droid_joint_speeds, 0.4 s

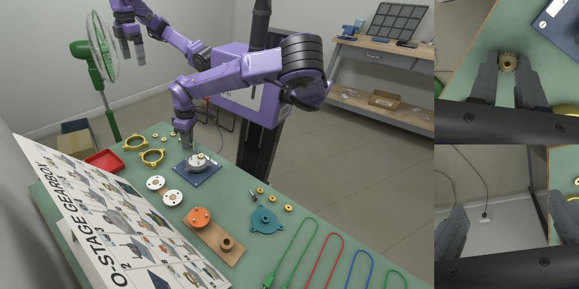R joints 166 73 51 112 6 -153 103, 363 -349 241, 0 0 -100, 0 100 0, 94. L joints 128 8 61 105 -35 -74 34, 393 -32 15, 0 0 -100, 91 42 0, 23. Torso joints 631. Camera 770 424 501, -59 -49 -64, -66 75 3

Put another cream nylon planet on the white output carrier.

[0.00, 0.00, 0.00, 0.00, 0.00, 0.00, 0.00, 0.00, 0.15, 0.05, 0.09, -0.04, 0.24, -0.20, -0.02, 1.00, 0.000]
